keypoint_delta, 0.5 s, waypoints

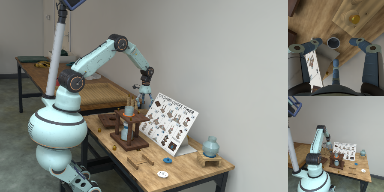R 62 689 2005, 0 100 0, 79 0 61, 77, tips 0 -47 146, 40 24 146, -40 23 146. Base. Camera 839, 3 30 95, 100 -9 0

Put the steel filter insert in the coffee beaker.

R521549479497500497504499503t500500500i500500500m500500500 B500500500
